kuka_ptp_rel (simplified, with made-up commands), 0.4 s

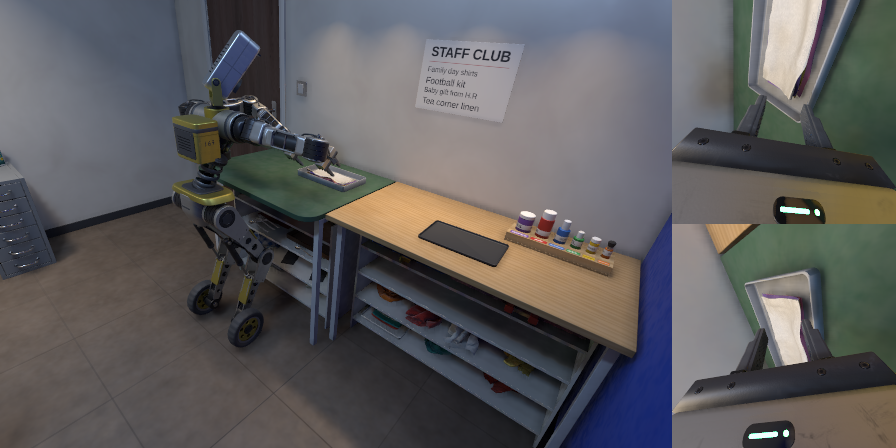R joints 62 88 -77 132 40 -54 -26, 438 -344 908, 70 -4 -72, -71 4 -70, 48. L joints 96 -11 -107 92 -128 83 19, 447 -134 908, 70 -4 -72, -72 3 -70, 48. Torso joints 368. Base. Camera -845 -1287 1451, 72 51 -47, 61 -79 6

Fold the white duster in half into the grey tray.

R: PTP_REL {A1 6.46, A2 0.67, A3 6.84, A4 -0.67, A5 24.04, A6 -13.37, A7 -13.63}
R: GRIP(75.3)
L: PTP_REL {A1 2.61, A2 5.16, A3 8.69, A4 5.80, A5 13.51, A6 3.77, A7 -5.02}
L: GRIP(75.5)
